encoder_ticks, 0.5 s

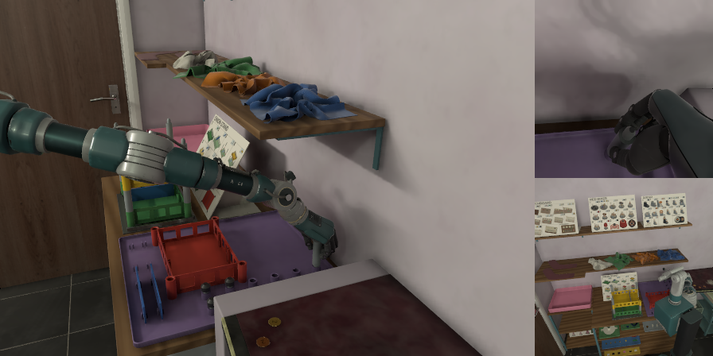R joints 74 47 -109 32 96 -26 51, 696 -545 84, 25 21 -95, 63 -78 -1, 17, tips 15 29 125, 21 60 126, 4 62 125, -13 59 121, -28 60 109. Torso joints 748. Base. Camera -66 -1144 679, 64 67 -38, 73 -69 1
2892,2580,810,2407,3140,1757,2627,17,15,29,125,21,60,126,4,62,125,-13,59,121,-28,60,109,748,0,0,2048

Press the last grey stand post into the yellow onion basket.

2979,2623,731,2501,3104,1737,2703,0,17,47,119,21,50,122,4,57,123,-13,55,121,-28,57,109,750,0,0,2048
